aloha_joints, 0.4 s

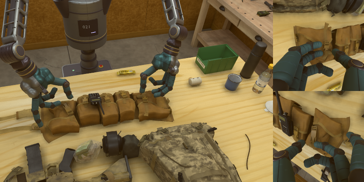R joints 9 65 -14 46 17 65 47, 919 -292 104, 9 36 -93, 37 -88 -31, 38, tips 0 -73 232, 37 125 231, 0 -7 220, -37 -34 165. L joints 15 61 5 60 4 43 60, 959 236 99, 29 -38 -88, -25 -92 31, 38, tips 0 73 232, 37 1 225, 0 6 220, -37 34 165. Torso joints 223. Camera 1791 -217 1036, -65 27 -71, 31 95 7
[0.253, 1.061, 0.083, 1.049, 0.065, 0.753, 1.048, 0.19, 0.000, 0.073, 0.232, 0.037, 0.001, 0.225, 0.000, 0.006, 0.220, -0.037, 0.034, 0.165, 0.158, 1.143, -0.249, 0.808, 0.301, 1.133, 0.819, 0.19, 0.000, -0.073, 0.232, 0.037, 0.125, 0.231, 0.000, -0.007, 0.220, -0.037, -0.034, 0.165, 0.223]

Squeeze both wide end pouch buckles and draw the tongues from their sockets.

[0.238, 1.109, 0.080, 1.016, 0.064, 0.741, 1.050, 0.19, 0.000, 0.073, 0.232, 0.037, 0.001, 0.225, 0.000, 0.006, 0.220, -0.037, 0.035, 0.165, 0.161, 1.239, -0.268, 0.665, 0.283, 1.209, 0.867, 0.19, 0.000, -0.073, 0.232, 0.037, 0.125, 0.231, 0.000, -0.007, 0.219, -0.037, -0.035, 0.164, 0.222]
